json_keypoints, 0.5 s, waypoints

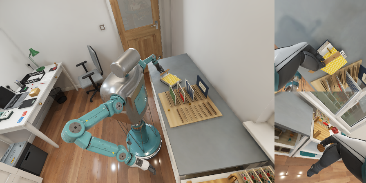R 323 -467 163, 0 0 -100, 100 0 0, 96, tips 15 -12 123, 21 106 124, 4 106 125. L 166 607 92, 81 -55 -17, 13 -11 99, 0, tips 15 -39 124, 22 -52 126, 4 -55 125. Base. Camera 549 -661 1076, -40 61 -68, 91 37 -20
{"right": {"points": [322.4, -466.9, 282.9, 264.5, -466.8, 162.9, 380.5, -466.7, 163.0], "thumb": [15.0, -12.0, 123.1], "index": [21.2, 105.6, 124.3], "middle": [4.0, 106.3, 125.3]}, "left": {"points": [68.1, 673.2, 112.8, 167.2, 605.5, 102.3, 164.6, 607.8, 82.5], "thumb": [14.7, -38.5, 124.1], "index": [21.7, -52.3, 126.2], "middle": [3.9, -54.9, 125.1]}, "base": [0.0, 0.0, 0.000]}

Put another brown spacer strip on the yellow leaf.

{"left": {"points": [67.8, 671.5, 110.3, 168.2, 605.9, 99.6, 164.6, 606.7, 79.9], "thumb": [16.0, -46.5, 122.1], "index": [20.4, -45.6, 123.9], "middle": [4.1, -52.6, 124.1]}, "base": [0.1, -0.1, 0.000]}
